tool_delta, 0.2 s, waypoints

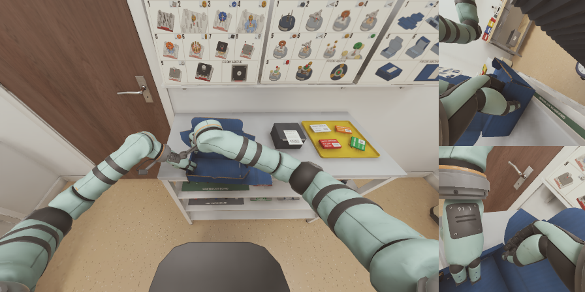R -94 447 360, -11 99 3, -39 -7 92, 1, tips 12 32 105, 17 47 105, 4 46 105. L -130 514 314, 13 97 22, -98 9 18, 4, tips 15 -41 103, 17 -58 104, 3 -58 104. Base. Head 0 45. Camera 549, 0 76 65, 100 0 0

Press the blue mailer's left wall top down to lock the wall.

R513508512496509508501t500500500i500500500m500500500 L500500500500500500496t499488494i500510497m500505498 B500500500
